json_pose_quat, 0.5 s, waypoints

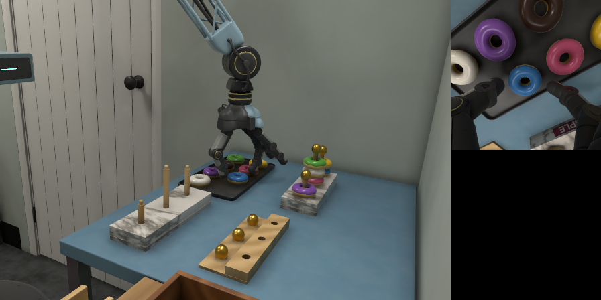R 787 262 45, 3 2 -100, 72 69 4, 63, tips 0 -45 176, 30 124 157, 0 42 179, -30 124 157. Camera 1001 -639 367, -26 92 -28, 96 28 5
{"arm": {"position": [0.787, 0.262, 0.045], "rotation": [0.011, 0.392, 0.920, 0.018], "gripper": 0.063, "thumb": [0.000, -0.045, 0.176], "index": [0.030, 0.124, 0.157], "middle": [0.000, 0.042, 0.179], "ring": [-0.030, 0.124, 0.157]}}

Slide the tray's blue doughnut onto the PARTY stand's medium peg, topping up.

{"arm": {"position": [0.787, 0.262, 0.030], "gripper": 0.036, "thumb": [0.000, -0.036, 0.176], "index": [0.030, 0.125, 0.157], "middle": [0.000, 0.031, 0.178]}}
